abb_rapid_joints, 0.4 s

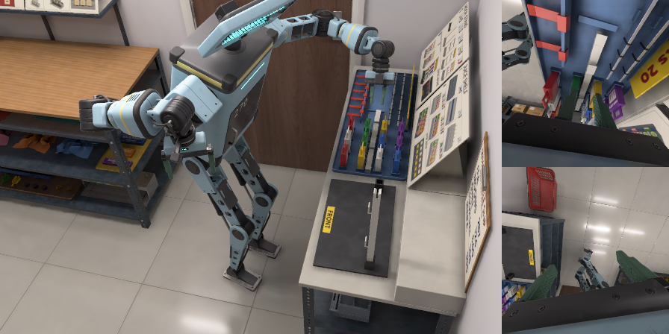R joints 60 128 -20 114 127 -103 63, 220 -508 434, 0 -1 -100, -82 -57 1, 110. L joints 68 69 -55 94 101 -73 120, 481 370 121, 11 -47 -87, 97 22 1, 31. Torso joints 475. Base. Camera 949 -1276 1448, -40 59 -70, 87 48 -10
T_ROB_R: MoveAbsJ [60.2,127.8,-20.2,114.0,126.7,-102.9,62.5], vmax, fine, tool0;
T_ROB_R: g_MoveTo 110.0;
T_ROB_L: MoveAbsJ [68.2,68.5,-55.4,93.7,101.4,-72.6,119.8], vmax, fine, tool0;
T_ROB_L: g_MoveTo 30.9;
Set_torso [474.7];
Set_base [0.0,0.0,0.0];

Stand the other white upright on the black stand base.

T_ROB_L: MoveAbsJ [64.7,65.3,-56.6,89.7,99.8,-69.0,116.9], vmax, fine, tool0;
Set_base [0.0,-0.1,0.0];
